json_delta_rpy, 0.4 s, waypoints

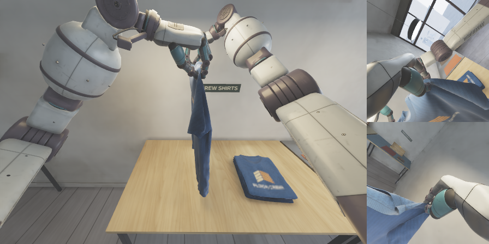R 906 -44 735, 30 18 -94, 27 93 27, 0, tips 21 53 151, 31 68 155, 6 67 152. L 561 -44 721, 44 -38 -82, 11 92 -37, 0, tips 22 -52 151, 30 -71 155, 6 -66 153. Base. Head 0 28. Camera 129 4 770, 88 0 -47, 0 -100 0

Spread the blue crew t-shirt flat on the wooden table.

{"right": {"position": {"x": 0.4, "y": -105.6, "z": -22.8}, "rotation": {"roll": 0.3, "pitch": -0.3, "yaw": -0.1}, "thumb": {"thumb_x": 3.5, "thumb_y": 18.0, "thumb_z": -7.6}, "index": {"index_x": -1.4, "index_y": -16.7, "index_z": -7.3}, "middle": {"middle_x": 0.5, "middle_y": -3.6, "middle_z": -1.5}}, "left": {"position": {"x": -0.2, "y": -105.6, "z": -23.2}, "rotation": {"roll": 0.3, "pitch": 0.1, "yaw": 0.0}, "thumb": {"thumb_x": 2.4, "thumb_y": -18.4, "thumb_z": -7.3}, "index": {"index_x": -0.9, "index_y": 17.5, "index_z": -7.2}, "middle": {"middle_x": 0.5, "middle_y": 4.5, "middle_z": -2.2}}, "base": {"forward": -0.1, "left": 0.4, "turn_left": 0.0}, "head": {"pan": 0.0, "tilt": -0.1}}
